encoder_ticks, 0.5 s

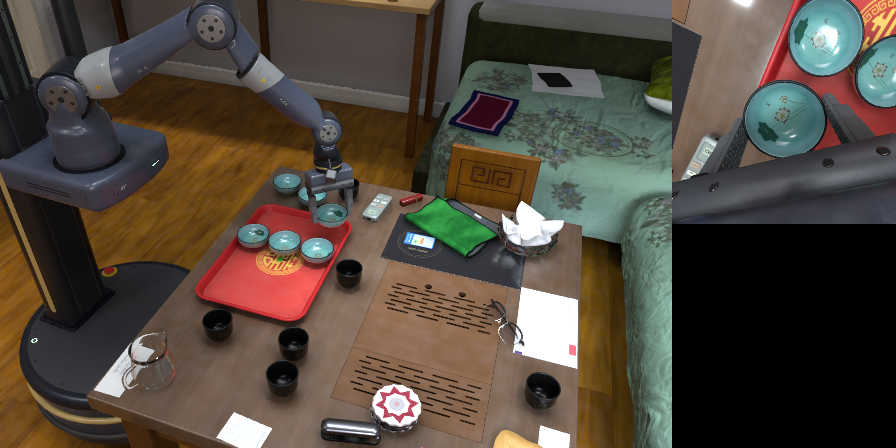R joints -24 71 61 -13 45 78, 603 199 79, 12 -13 -98, -71 -70 0, 81. Torso joints 460. Base. Camera 1055 -883 930, -30 74 -60, 92 38 1
1778,2855,2746,1895,2560,2938,81,460,0,0,2048

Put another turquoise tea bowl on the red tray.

1777,2866,2744,1891,2555,2962,75,460,0,0,2048
